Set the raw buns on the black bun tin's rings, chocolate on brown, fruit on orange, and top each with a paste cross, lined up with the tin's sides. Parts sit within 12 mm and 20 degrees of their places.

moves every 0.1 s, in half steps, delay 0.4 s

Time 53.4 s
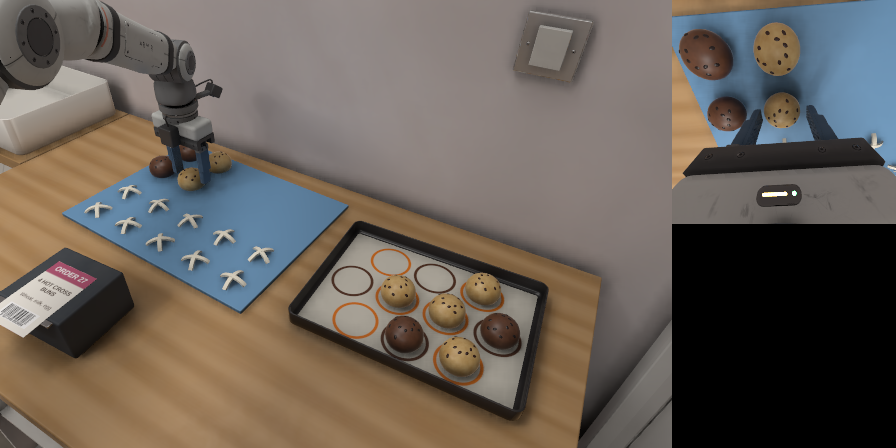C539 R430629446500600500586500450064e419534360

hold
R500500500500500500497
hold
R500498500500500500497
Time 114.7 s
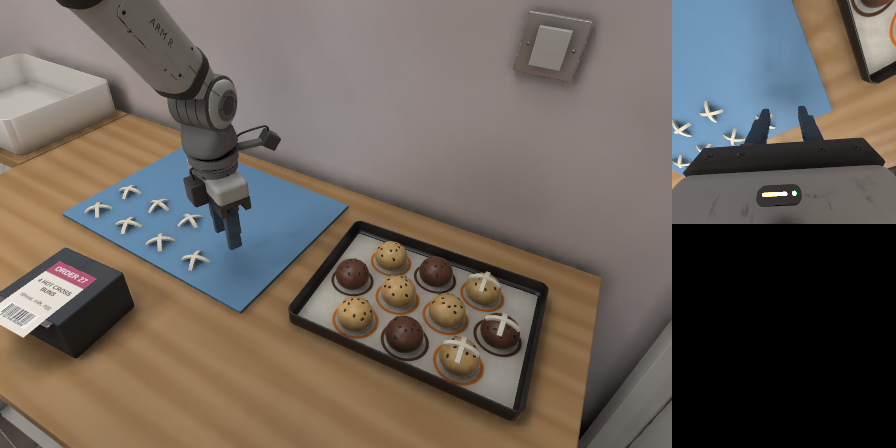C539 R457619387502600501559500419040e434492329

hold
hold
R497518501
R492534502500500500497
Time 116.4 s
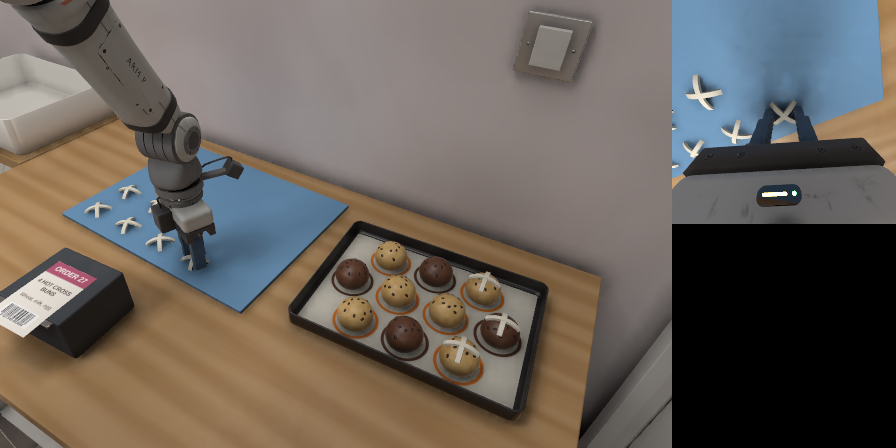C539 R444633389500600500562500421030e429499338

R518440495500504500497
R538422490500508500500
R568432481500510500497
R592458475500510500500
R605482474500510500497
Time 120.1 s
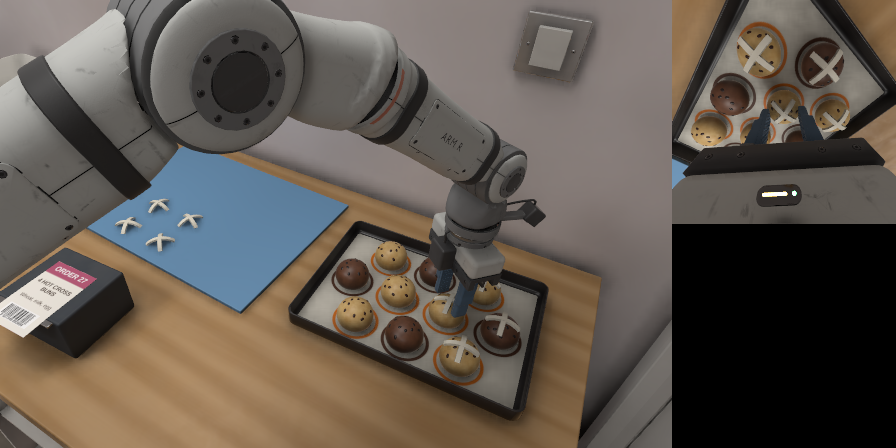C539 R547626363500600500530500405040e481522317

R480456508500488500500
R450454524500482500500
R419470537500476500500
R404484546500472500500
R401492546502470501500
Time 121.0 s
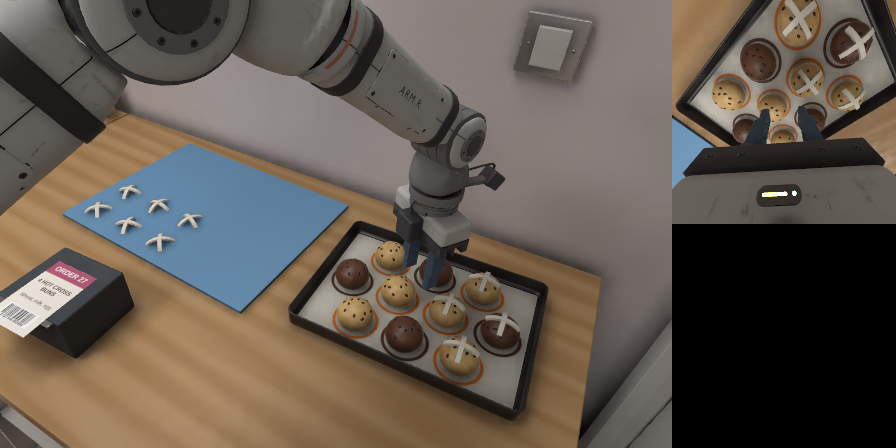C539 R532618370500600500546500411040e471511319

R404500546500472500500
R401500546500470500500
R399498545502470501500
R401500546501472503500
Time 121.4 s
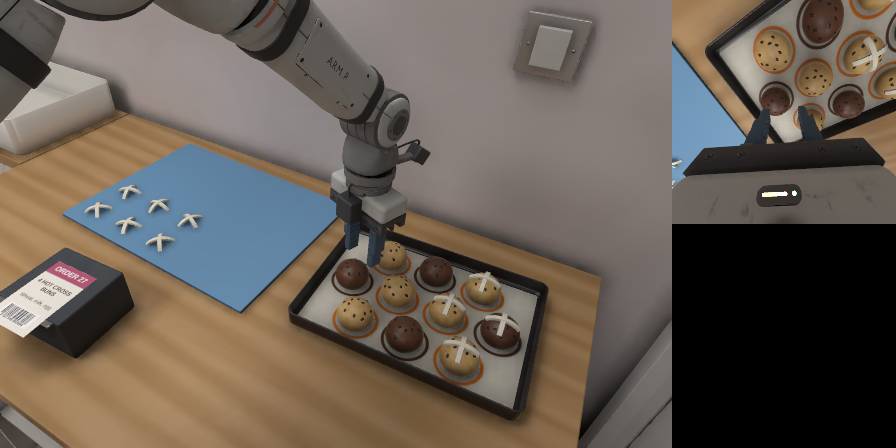C539 R511617380500600500564500423040e460505324

R402500547499472502500
R401500546500470500500
R399498545500470500500
R401498546502472501500
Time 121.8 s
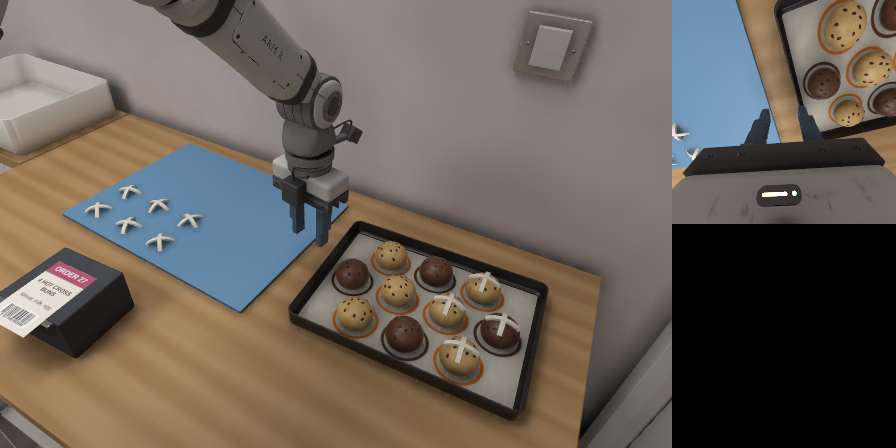C539 R491617389500600500579500439040e450501330

R401502546502472501500
R402506545500472500500
R404514546500470500500
R407524543499472502500
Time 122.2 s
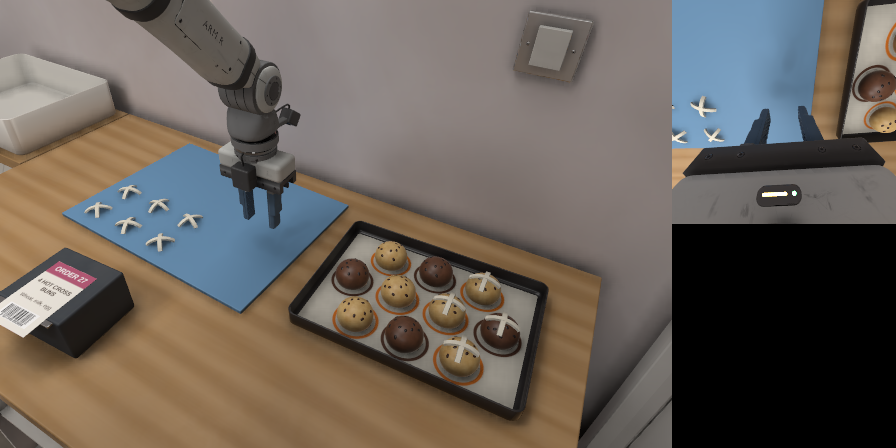C539 R470617399500600500590500457040e439500335

R423538535499476502500
R444544525502482501500
R471530514502490501500
hold
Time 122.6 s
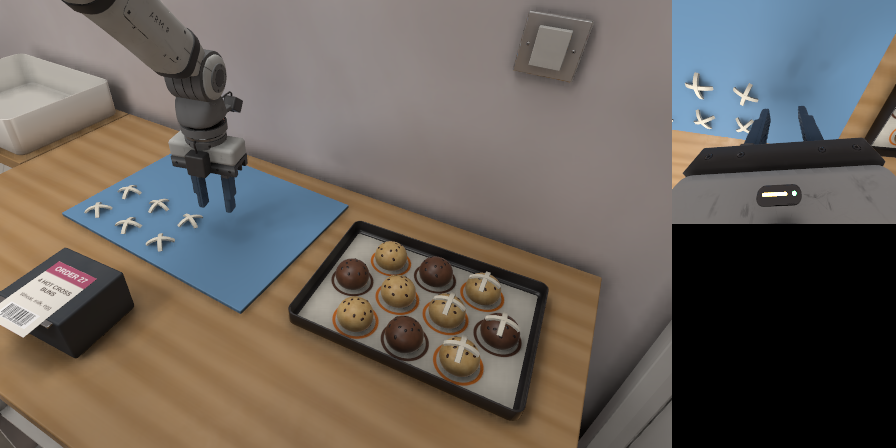C539 R450619409501600500597499476040e429502340

hold
R501500498500500500500
R498504499
R494518501
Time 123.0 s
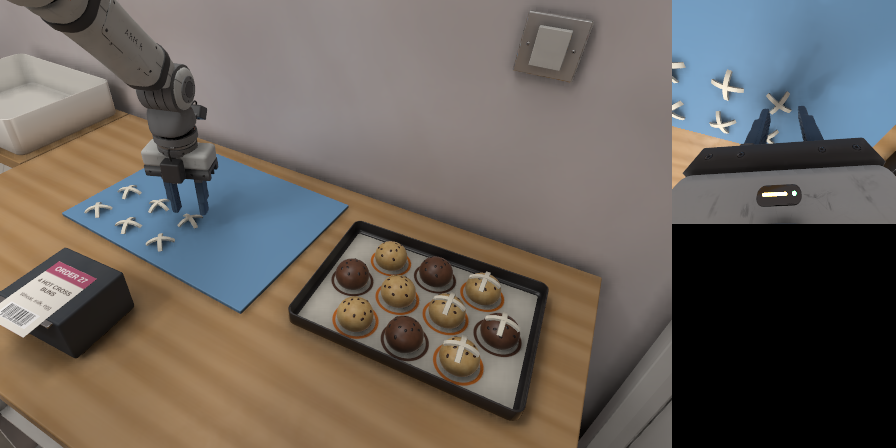C539 R437626415500600500599500489040e423507346

R491532503500500500497
R492534504
R498522503500500500497
R500510500
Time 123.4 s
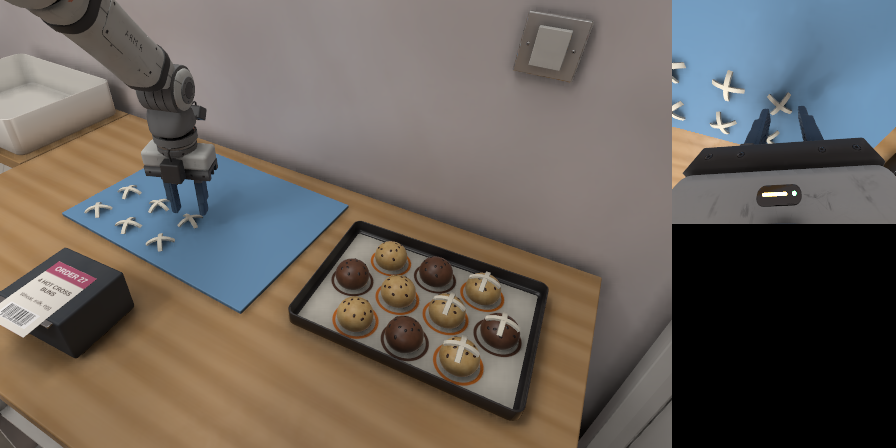C539 R437627415500600500599500490040e423507346

R501502498500500500497
hold
R500498500500500500497
hold
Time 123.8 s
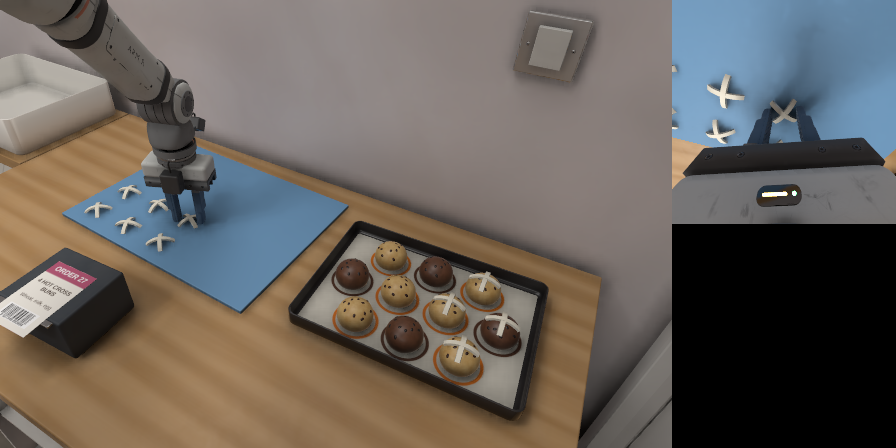C539 R436633415500600500599500490035e423511349

R500500500500500500497
hold
R501500498500500500497
R500496500
R500484500500500500497
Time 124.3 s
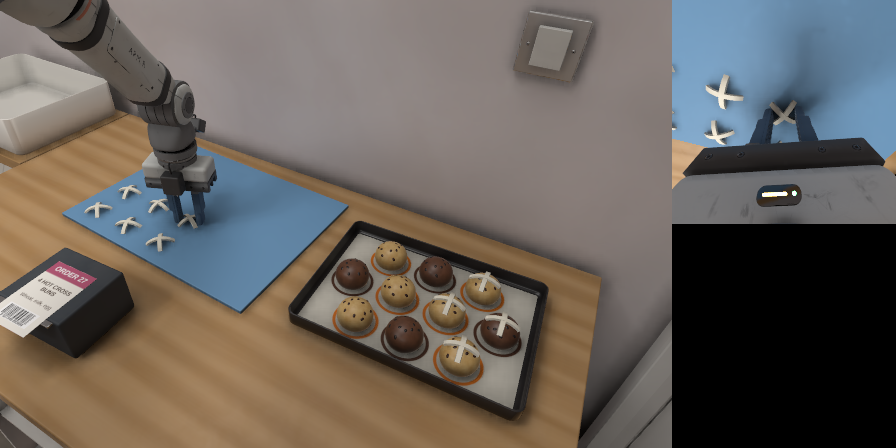C539 R436633415500600500599500490030e423511349

R502466497500502500500
R519438486502514501497
R540420474500526500500
R565432457500532500497
R583462443500534500500
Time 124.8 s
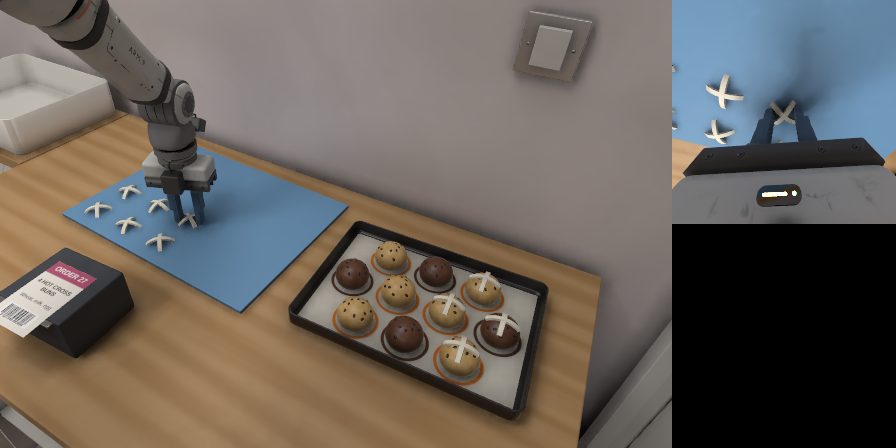C539 R436632415500600499599500490029e423511349

R595486434500534500497
R598496434500532500500
R597500433498532499497
R595500434498534499500
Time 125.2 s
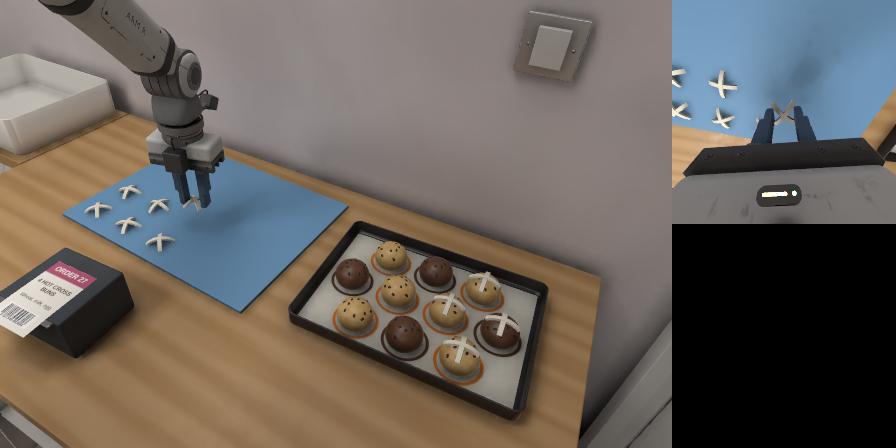C539 R444618410500600500597500475028e426501341

R597500433500534500500
R598498434500534500497
R597500433498532499500
R595500434498532499500
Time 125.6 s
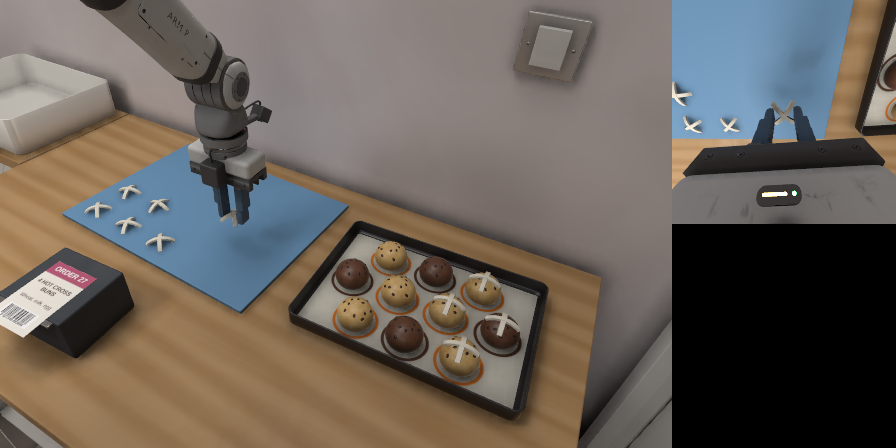C539 R464617396499600500588501452027e436497333

R595500434501532498497
R598500434501534498500
R598500434498534499500
R597500435498534499500
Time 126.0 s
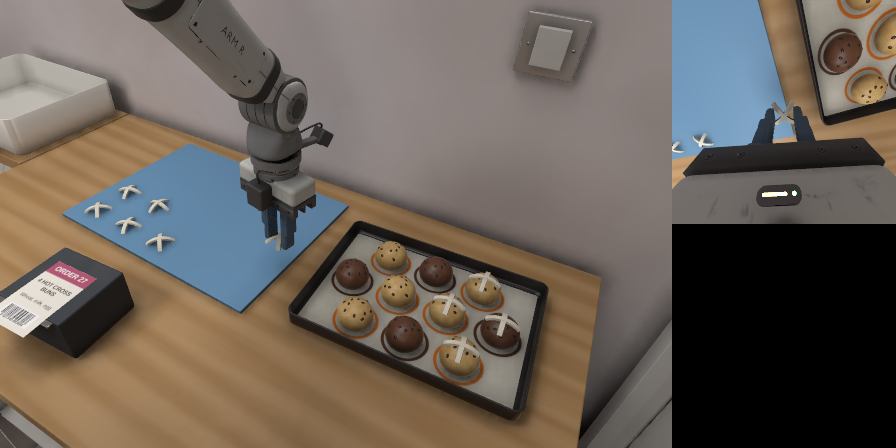C539 R484617382499600500574501433026e446496326

R597500435500532500497
R594502433500532500500
R584506441498528499500
R568508454498522499500
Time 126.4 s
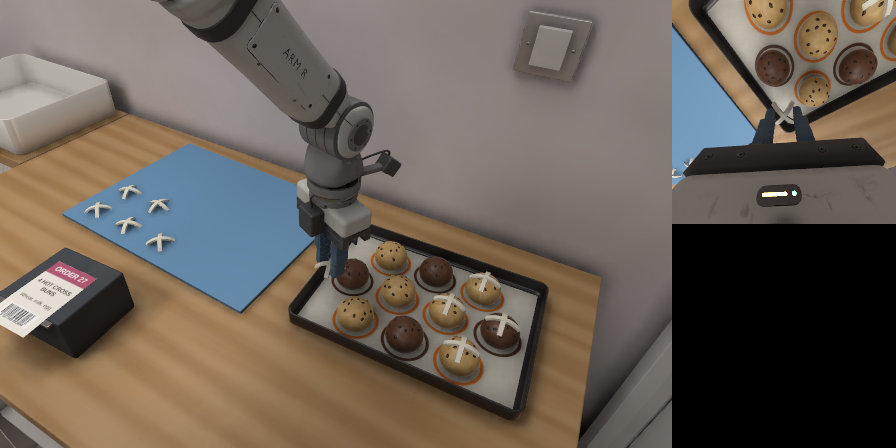C539 R504617369500600500556500417026e457497319

R540508474
R514502490501504498500
hold
R499498502500500500497
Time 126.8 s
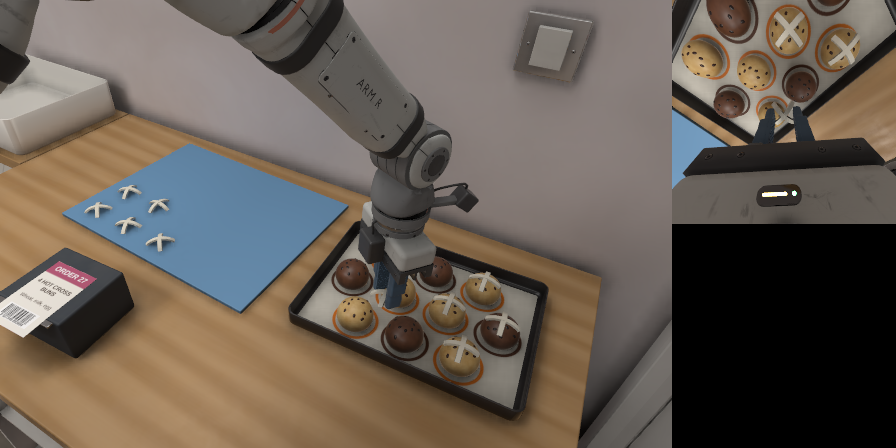C539 R523617355500600500535500406025e467500312

hold
R500500500
R498504499
R502524497
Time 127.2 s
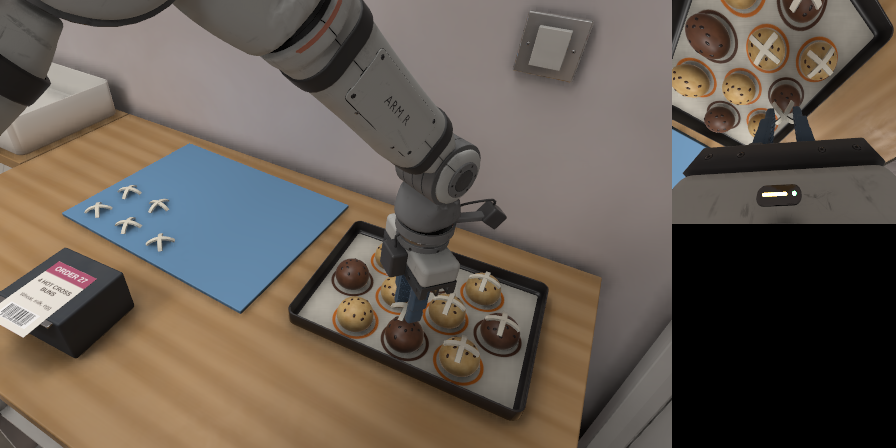C539 R528618352500600500530500405025e470502310

R505544496
R504540498
R501522498501500498515
R498508499
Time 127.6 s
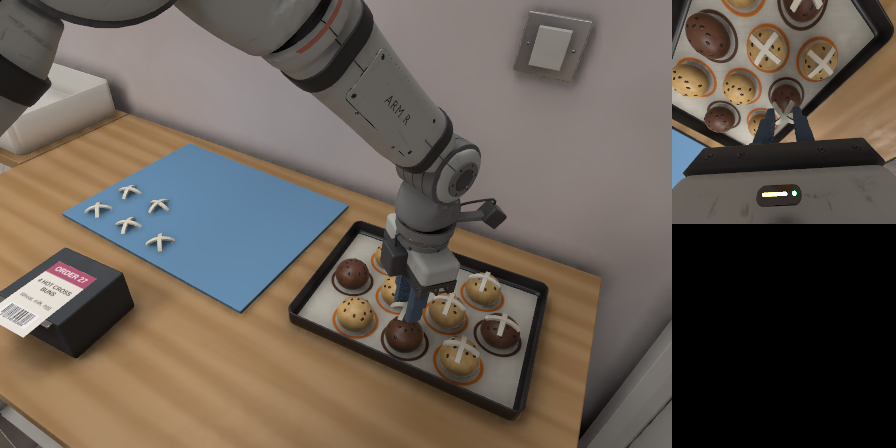C539 R528618352500600500530500405025e470502310

hold
hold
hold
hold
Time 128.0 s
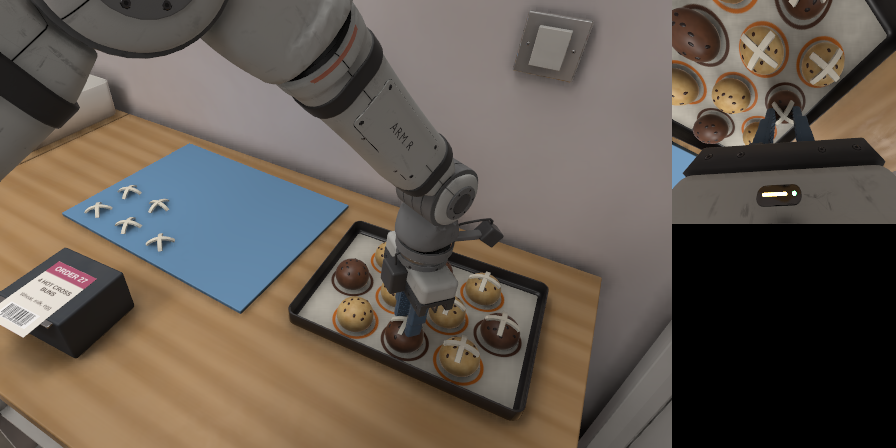C539 R529626352500600500530500405025e472506312

hold
hold
R493476503500496500500
R480456508500492500500
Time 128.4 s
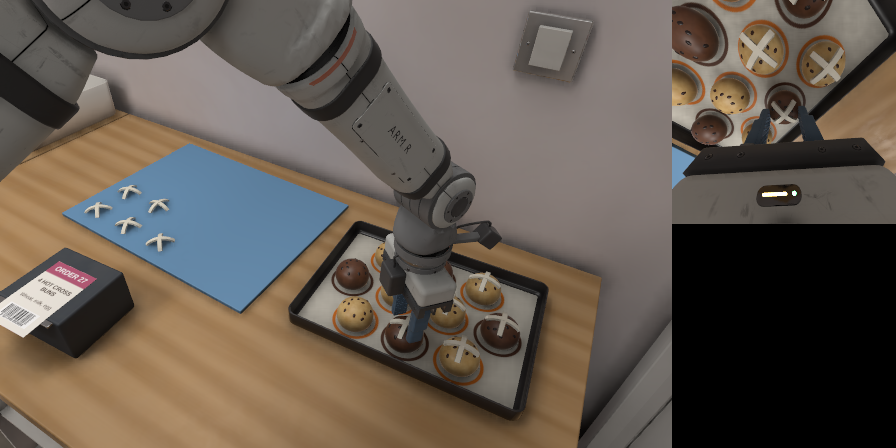C539 R529626351500600501530500405040e472506312

R450454524500488500500
R419468537499484502500
R402484547499480502500
R398494547500480500500
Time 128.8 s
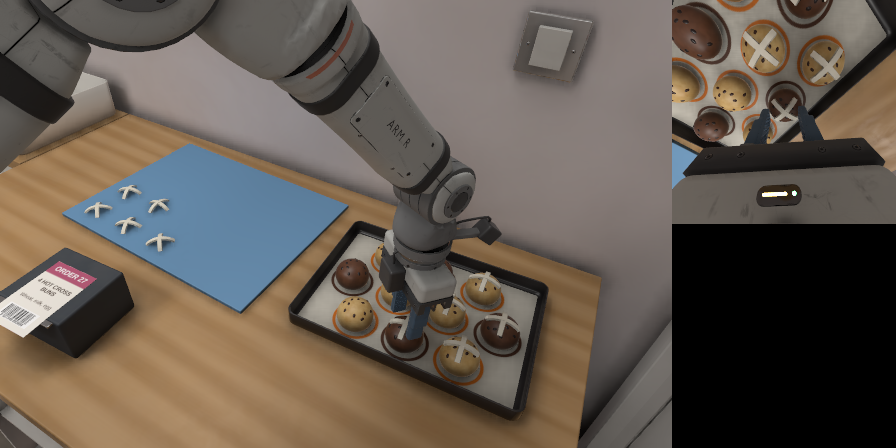C539 R528623352500600501532501405040e472505311

R398498547500480500500
R398498547500480500500
R399500550500480500500
R400500548500480500500
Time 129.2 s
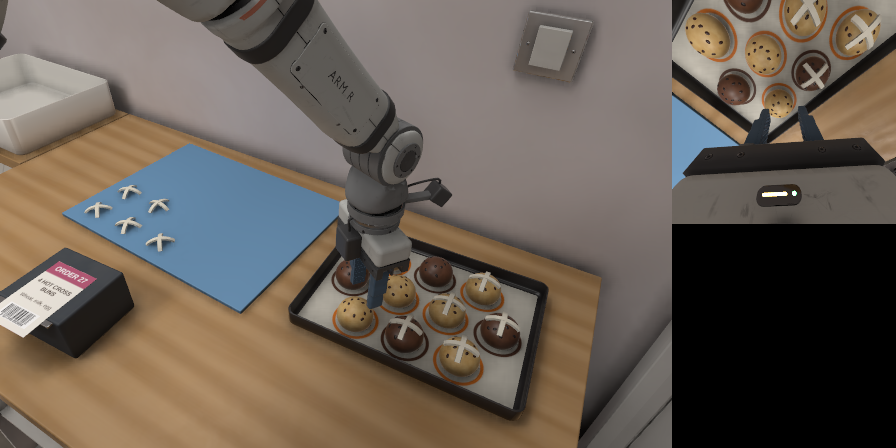C539 R512618360500600500543500410040e462497314

R398500547500480500500
R398500547501480503500
R398498547501480503500
R400498548500480500500
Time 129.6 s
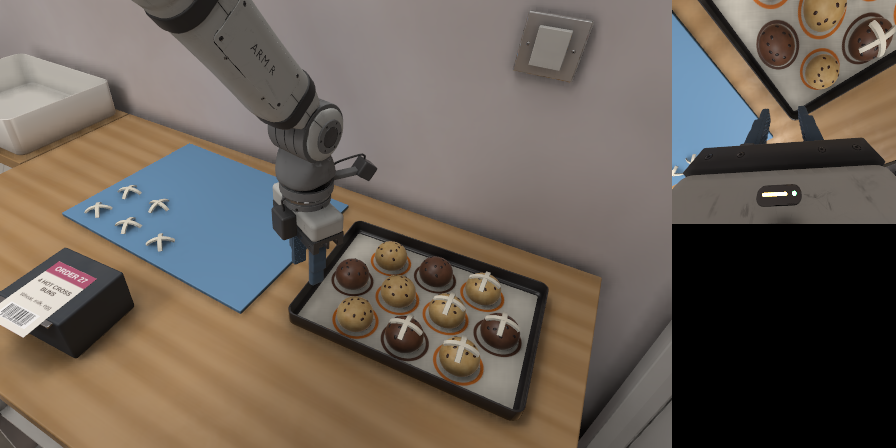C539 R491617370501600500556500417040e451493319

R400500548500480500500
R400502548500480500500
R400502548502480501500
R400504548502480501500
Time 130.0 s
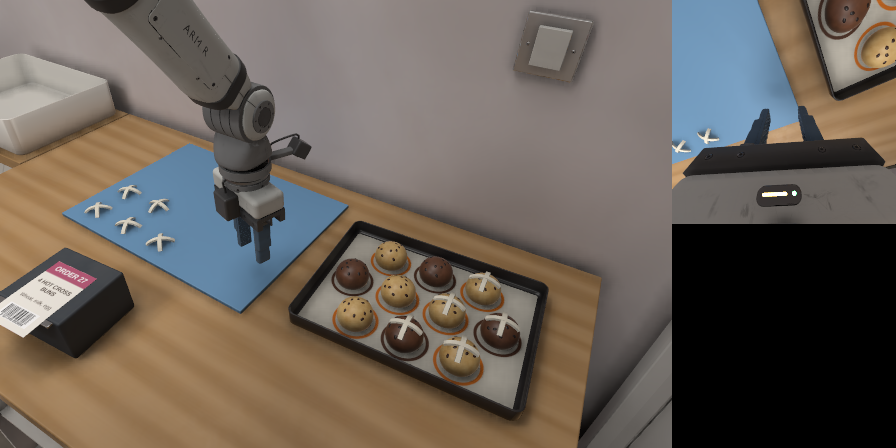C539 R469617380500600500567500426040e440491324

R401512546499480502500
R405524544499480502500
R422538536502484501500
R443544527502488501500
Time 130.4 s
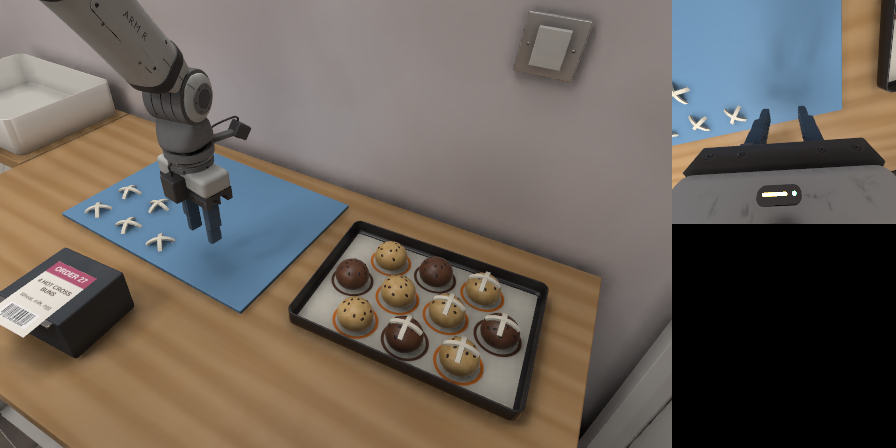C539 R448618390501600500577500437040e429491330

R471530514
hold
R500500500
R501498498500498500500
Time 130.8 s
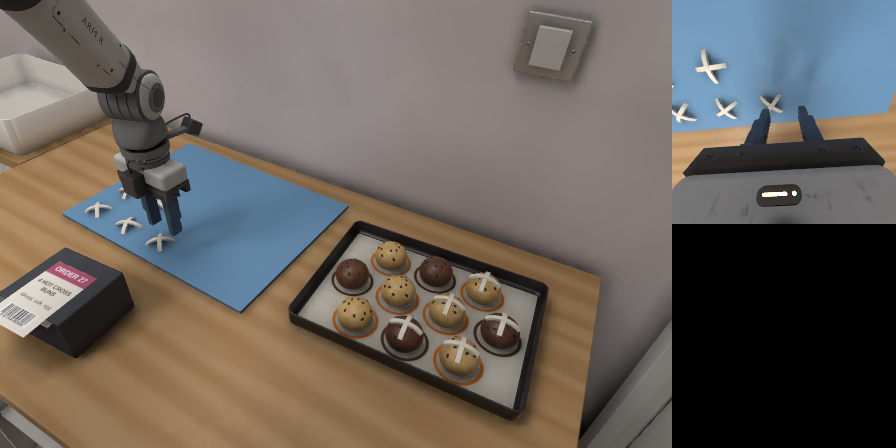C539 R430624398500600500585500447040e420495337

R500500500
R499502502
R494518501
R489534502500500500497
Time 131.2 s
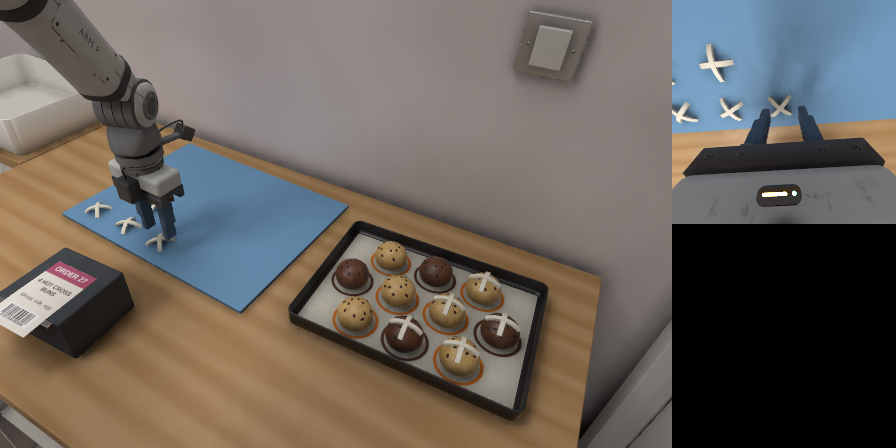C539 R428626399500600500586500448040e418498340

R491534503
R496524502
R500510500502500501497
hold
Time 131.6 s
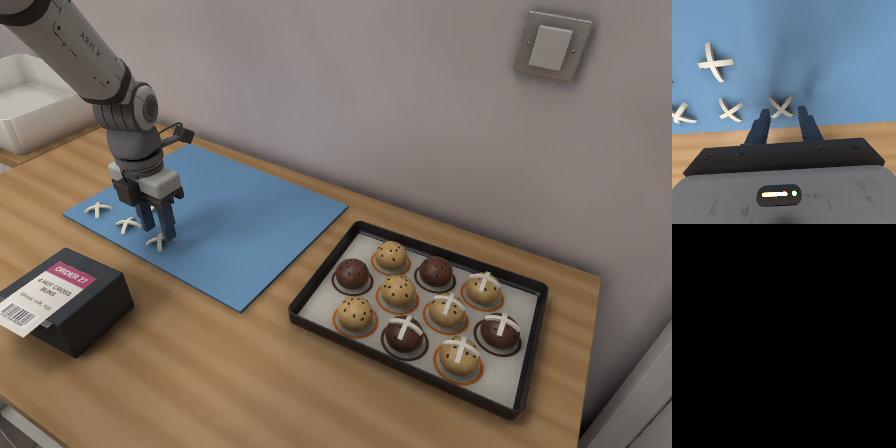C539 R427629400500600500586500449040e418499340

R501500498500500500497
hold
R500500500500500500497
hold
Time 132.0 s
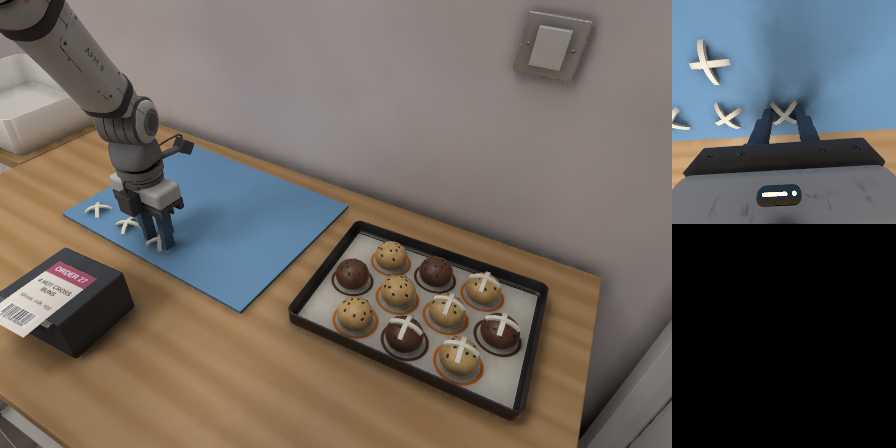C539 R426633400500600500586500449034e418502343

hold
R500498500500500500497
R500496500
R500484500500500500497
R503468499500502500500
R519440496500508500497
R542420495500514500500
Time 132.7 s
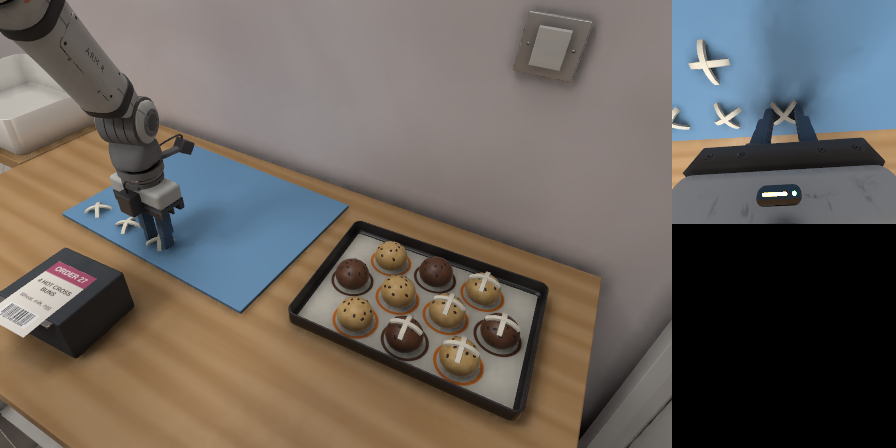C539 R426633400500600500586500449030e418502343

R572432491500518500497
R596458488500520500500
R609484485500520500497
R614494486500518500500
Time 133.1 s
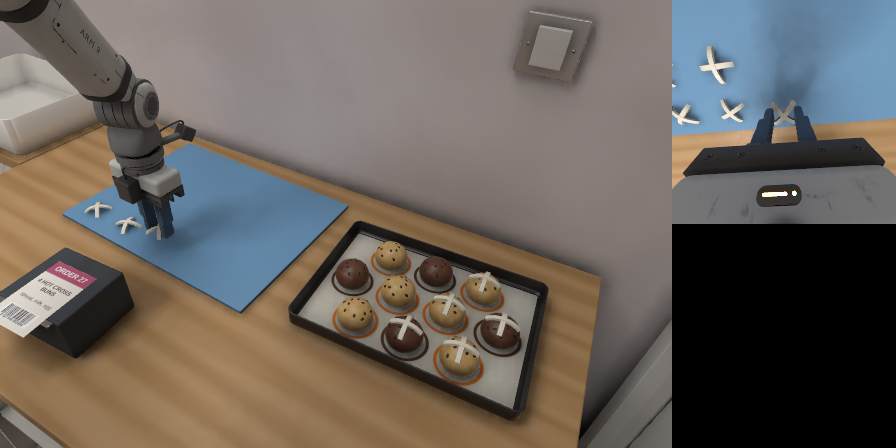C539 R429624400500600500584500446029e418498340

R613500483498518499497
R612500484498520499500
R612502484500520500497
R612500484501518498500
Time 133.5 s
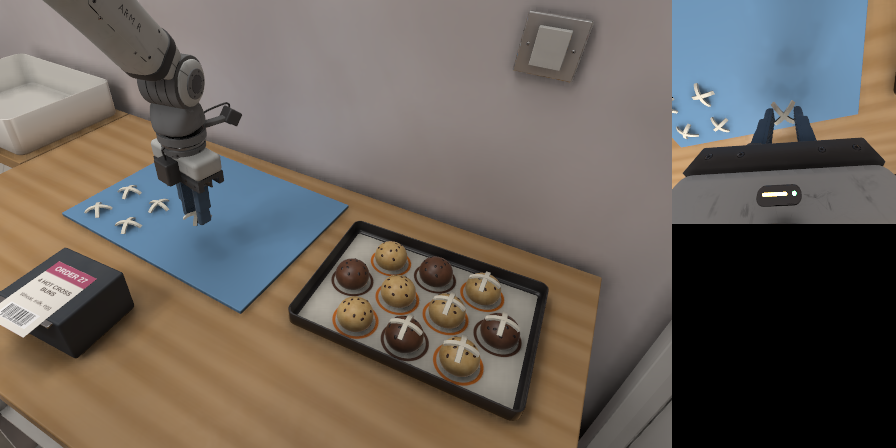C539 R449616397499600500576501435027e427494333

R612500484499518497500
R612500484499518497497
R612500484500520500500
R612500484500520500500
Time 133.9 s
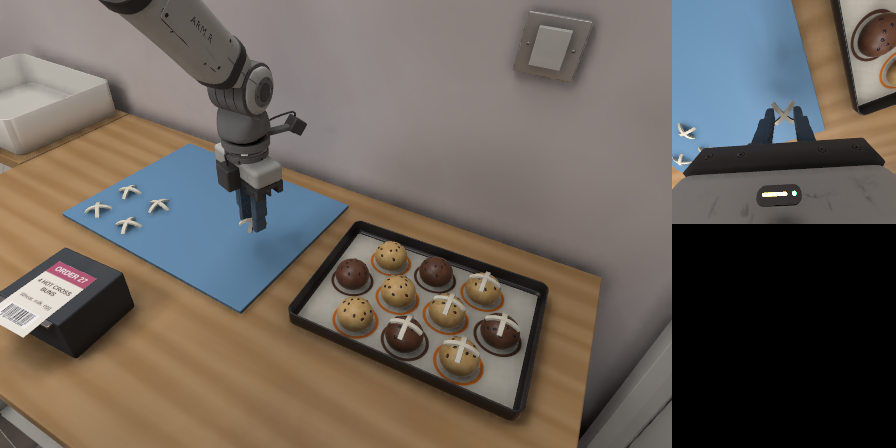C539 R472616394499600500566501425027e439497332

R612500484500518500497
R612500484501518498500
R612500484501520498500
R612502484500520500500
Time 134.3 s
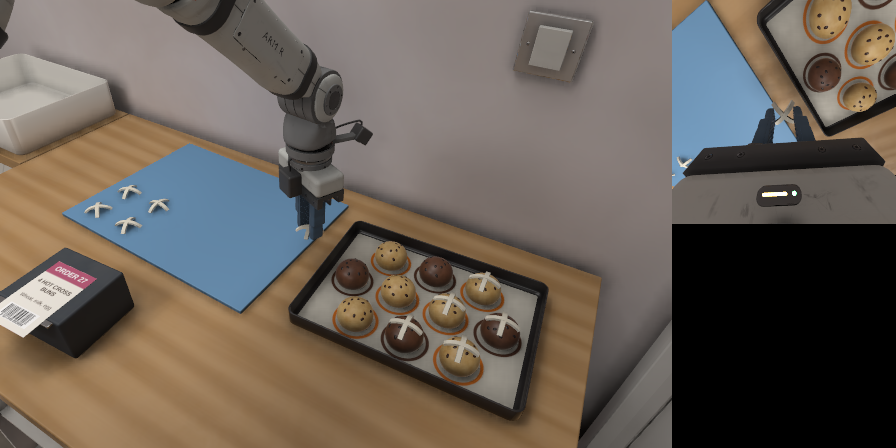C539 R496616391499600500555500417026e451502330

R612502484498518499497
R609504485498518499500
R597506489501516498500
R577510490501512498500
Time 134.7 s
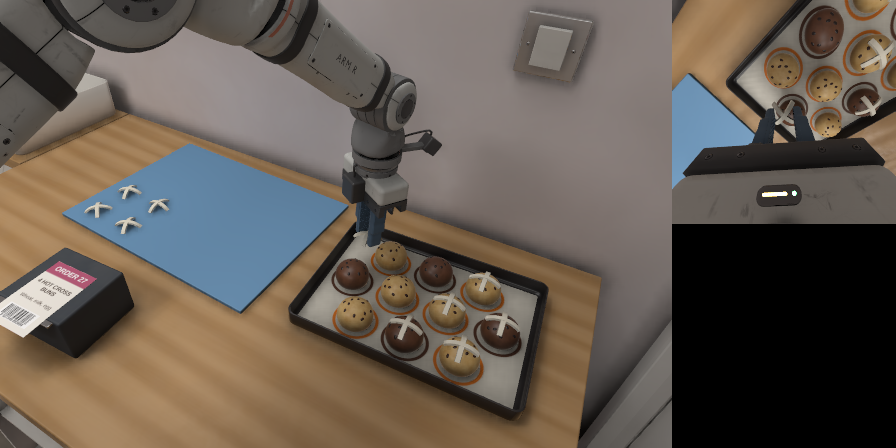C539 R519616387500600500543500410025e463511328

R546506493
hold
hold
hold
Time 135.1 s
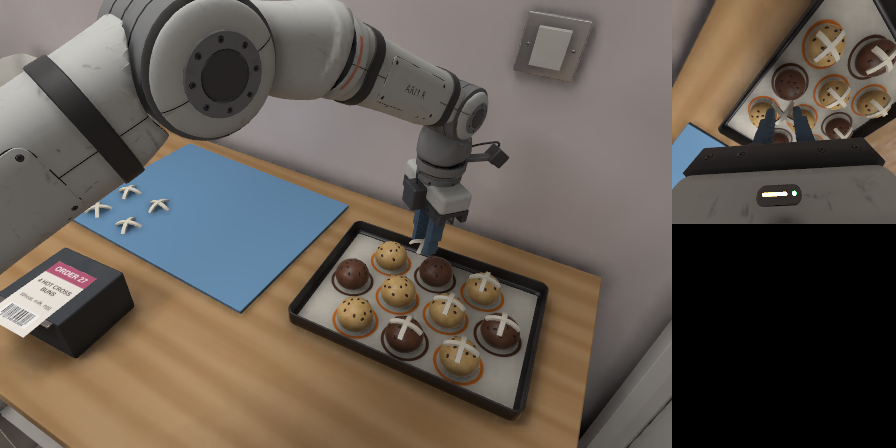C539 R541617384500600500532500405025e475526327

R504524501500502500500
R509546501500502500497
R509544501
R504524501500500500515
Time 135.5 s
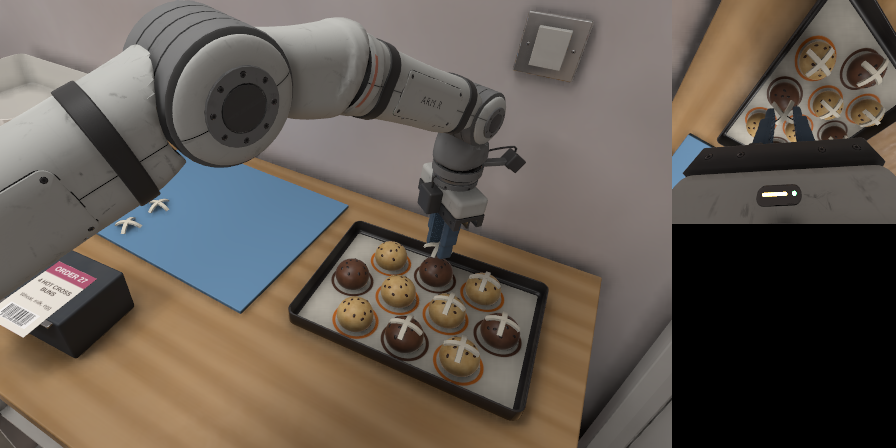C539 R545618384500600500531500405025e478531327

hold
hold
hold
hold
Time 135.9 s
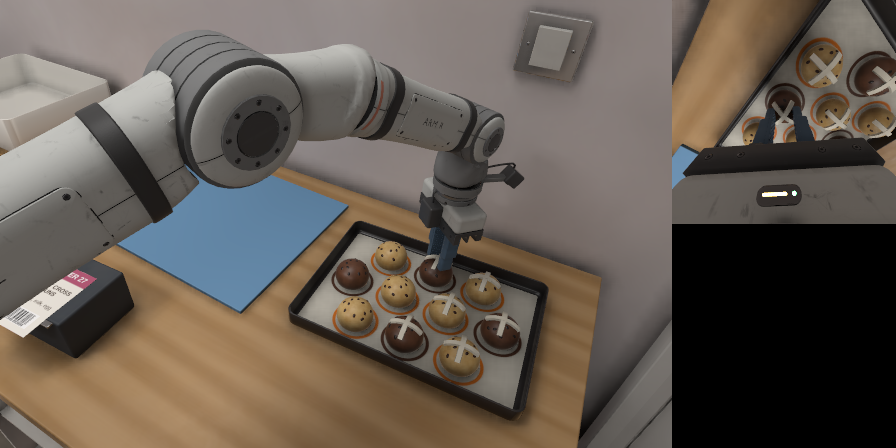C539 R546625384500600500530500405025e479536327

R498498499
hold
hold
R492478502500492500500
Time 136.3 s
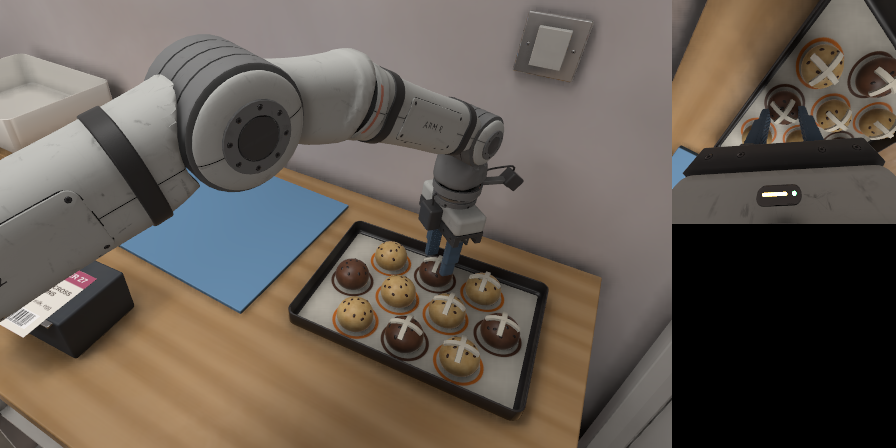C539 R546626384500600500530500405040e480537328

R478458507500486500500
R446454519500476500500
R416470527500470500500
R400484533500466500500
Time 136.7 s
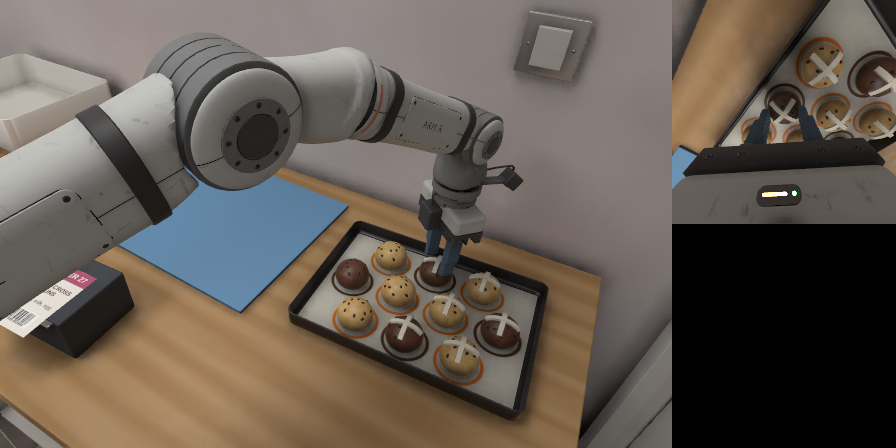C539 R546626384500600500530500405040e479536327

R395492533500464500500
R395498533500464500500
R394500534500466500500
R394500534499466502500
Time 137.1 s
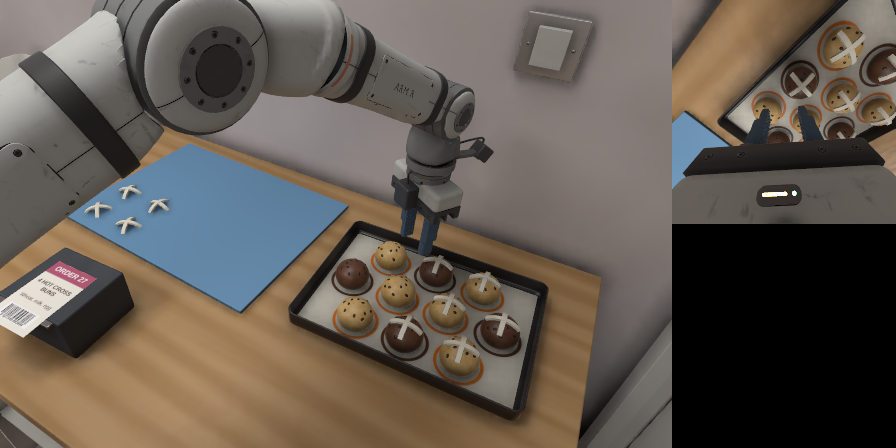C539 R533618388500600500547500412040e473525329

R395498533501464503500
R397498534502464501500
R397498534500466500500
R394498534499466502500
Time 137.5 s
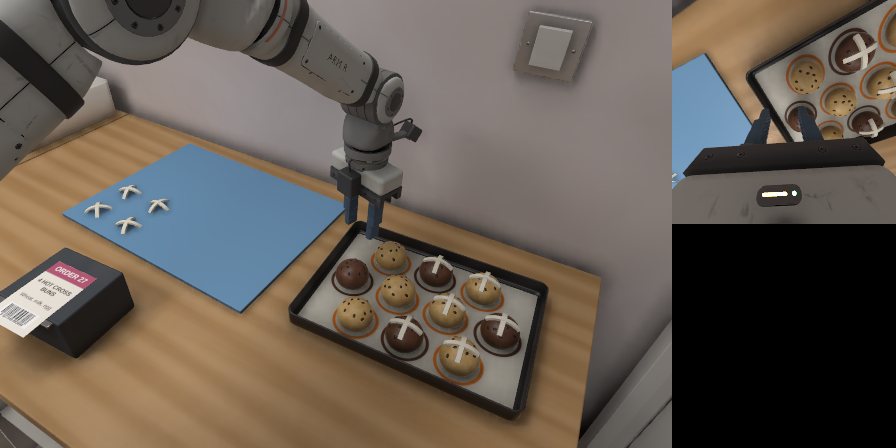C539 R511618395501600500568500427040e462515332

R394500534499464502500
R395500533500464500500
R395500533500466500500
R397500534502466501500
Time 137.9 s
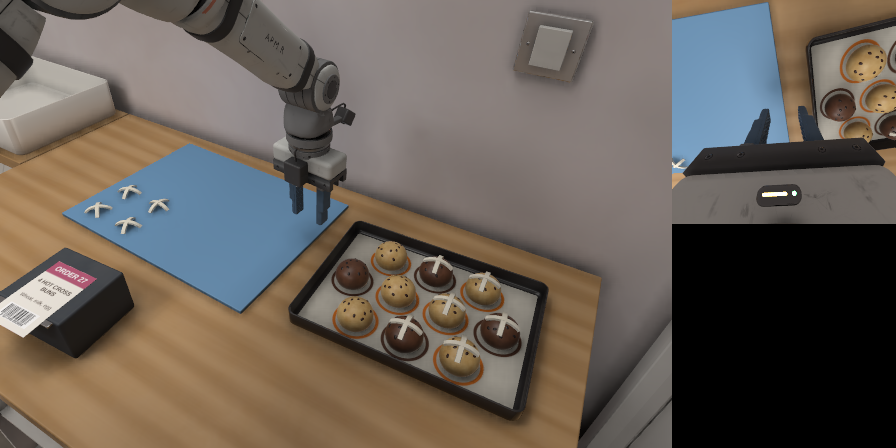C539 R490617403500600500584500446040e451509336

R396498536502466501500
R395498533499466502500
R394500534499464502500
R397502534500464500500
